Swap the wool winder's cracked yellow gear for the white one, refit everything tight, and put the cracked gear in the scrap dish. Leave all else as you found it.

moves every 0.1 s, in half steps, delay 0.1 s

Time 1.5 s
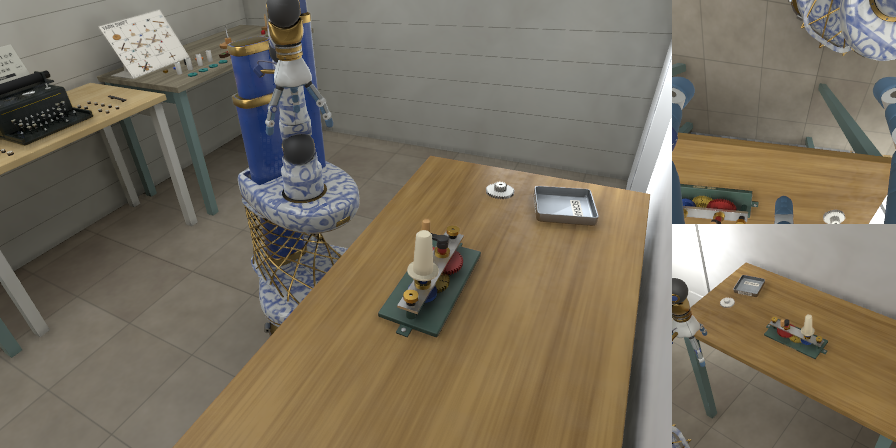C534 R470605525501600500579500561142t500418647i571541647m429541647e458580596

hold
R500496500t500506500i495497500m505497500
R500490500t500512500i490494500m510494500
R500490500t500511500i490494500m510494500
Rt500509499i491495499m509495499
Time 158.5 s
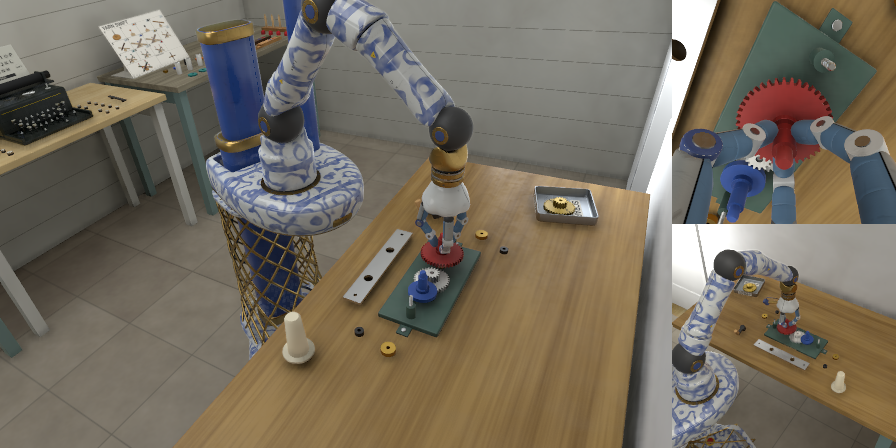C534 R544646444500600502586501449013t500486645i513508645m488507645e495538487

R498518501t500503499i497498499m503498499
R500510500t500499500i501500500m499500500
Rt500499500i501501500m499501500
Rt500498500i501501500m499501500
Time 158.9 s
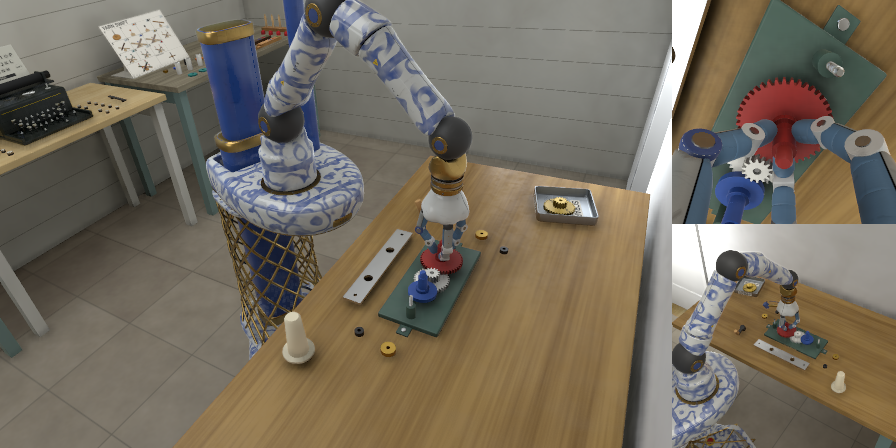C534 R544649444500600502586501449015t500485646i514508645m487507646e496539486

Rt500498500i502501500m498501500
Rt500496500i503502500m497502500
Rt500496500m497502500
Rt500496501i503501501m496502501
R500498500i503501501m497502501
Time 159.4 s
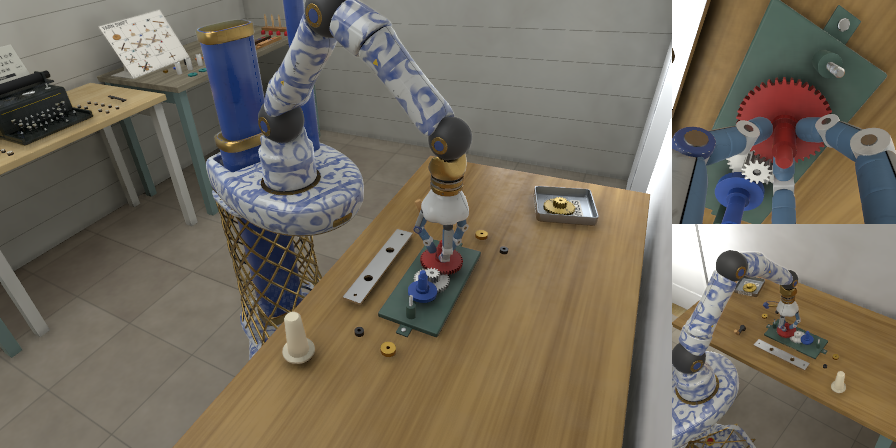C534 R544649444500600502586501449024t500480646i517511645m483510646e496539486

R500486500t500498501m497502501
R499470498
R499456498t500499500
R496452499t500497500i503501501m498501500
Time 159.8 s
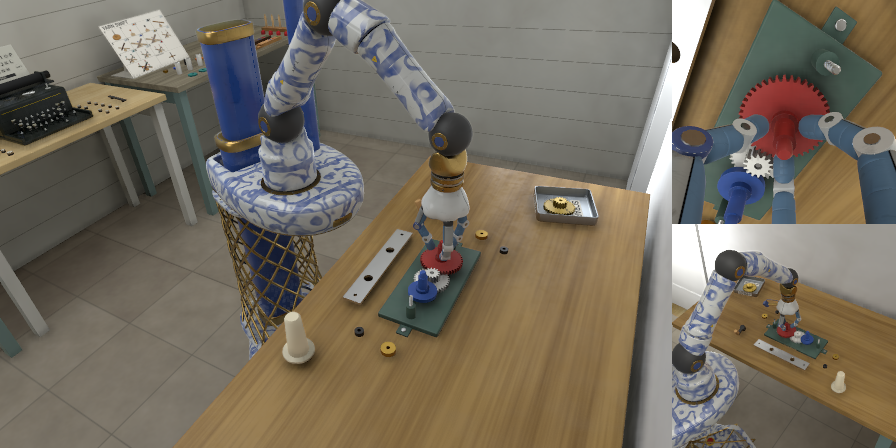C534 R544646444500600502586501449029t500477647i519511646m480511646e495537487

R472462505t500492500i507504501m493504500
R442482510500500500500t500487500i512507500m489507500
R418510513t500487500i512507500m488507500
R408534514498500501500
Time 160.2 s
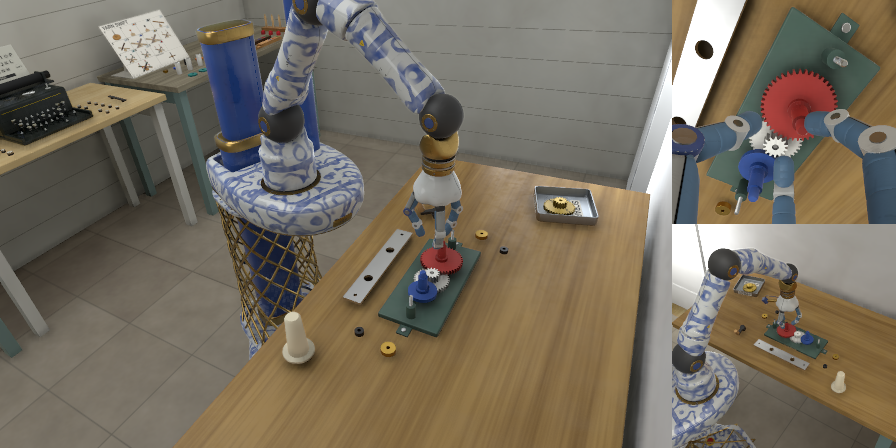C534 R538639444500600501586501449044t500469647i526515647m474515647e489533491

R410546514
R420548513500502500500
R444538509
R466526505
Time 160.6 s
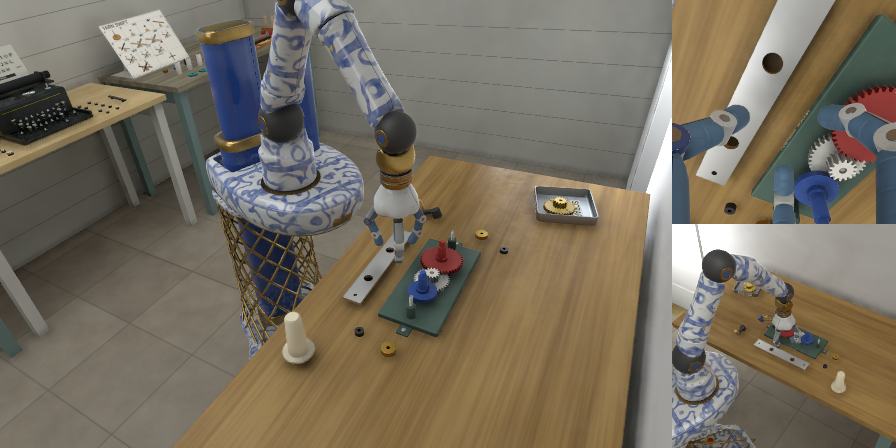C534 R519648447501600500586500448062t500461647i534519647m466520647e482530493

R484512503
R494504502
hold
hold
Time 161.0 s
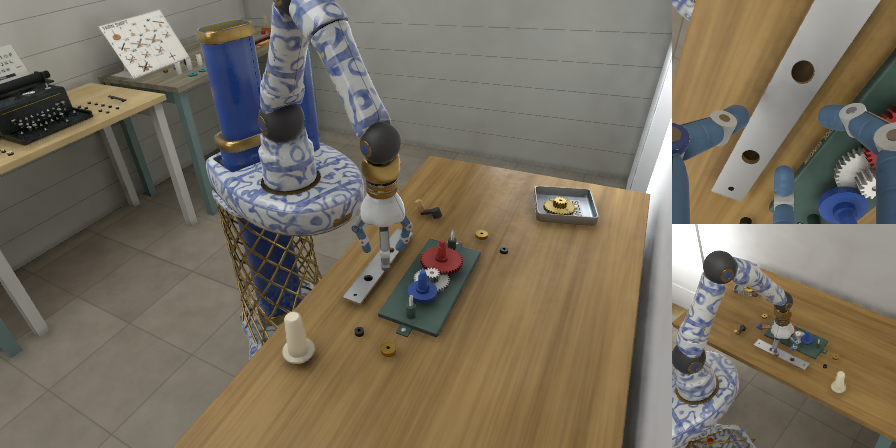C534 R515651448500600501585500448062t500461647i534519647m466520647e481530492

R502512499
R500524500
R500530500
R500528500t500503500i497499500m502499500
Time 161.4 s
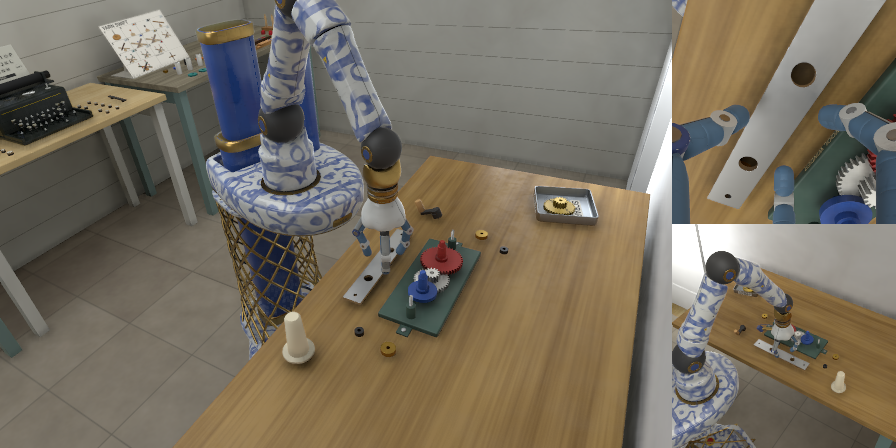C534 R515655448500600501585500448062t500461647i534519647m466520647e482531491

R500520500
R500512500t500506498i493496498m507496498
R500506500t500501500i498498500m503498500
Rt500503499i497498499m503498499
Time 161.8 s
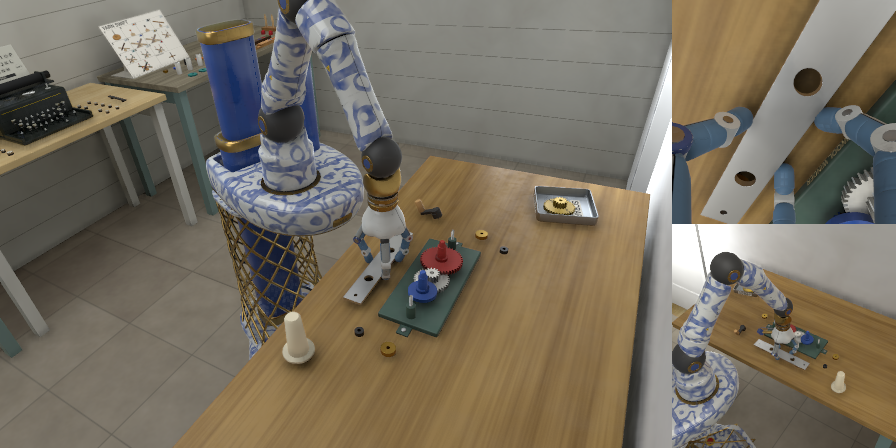C534 R515658448500600501585500448054t500464646i530518646m470518646e484533488

Rt500506499i495496499m504497499
hold
Rt500507499m504496499
hold
Ri497496499
Ri497495499
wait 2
R499494498i498495499m502495499
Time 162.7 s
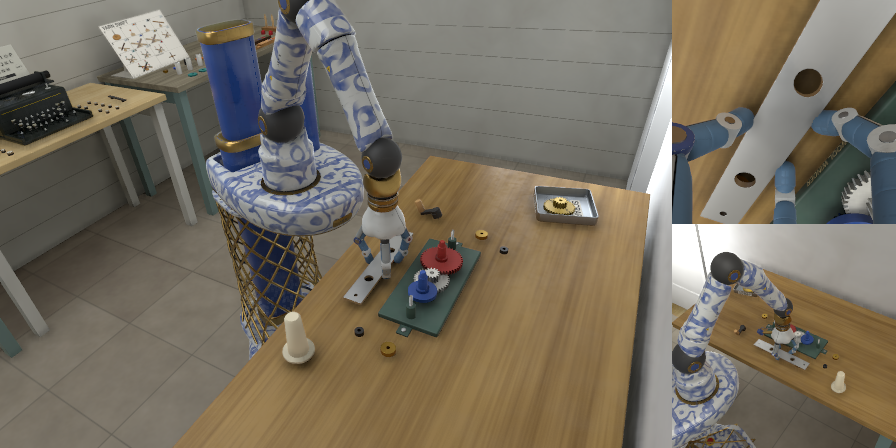C534 R515659448500600501585500448051t500465647i527517646m472517646e484533488

R501488497
R509480495
R518470490
R531456480
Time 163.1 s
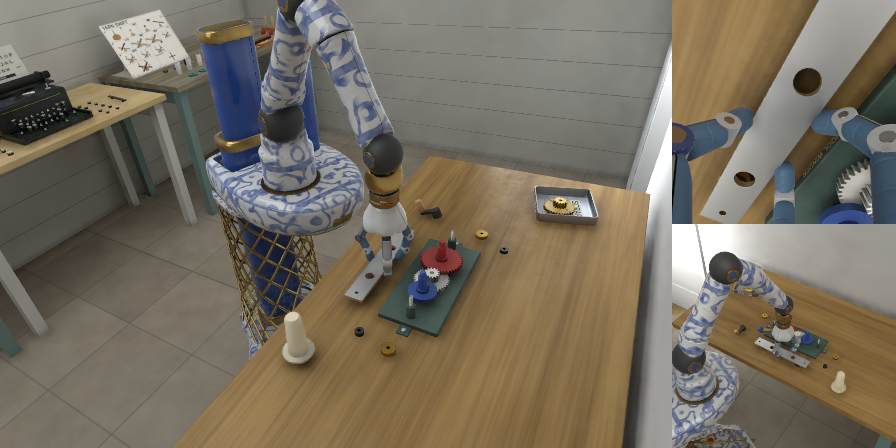C534 R517655446500600501585500448051t500465647i527517646m472517646e483532489

R545446471
R558442465
R563442461
R566450458
